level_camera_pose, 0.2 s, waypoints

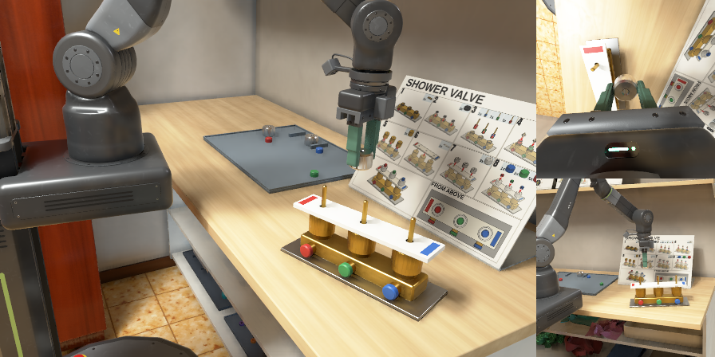R 172 276 781, 0 100 1, 69 0 72, 41. Base. Camera 1258, 1 38 92, 100 -2 0
R543569445500600501569500572041 B500500500

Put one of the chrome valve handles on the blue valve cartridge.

R548565433500600500569500572033
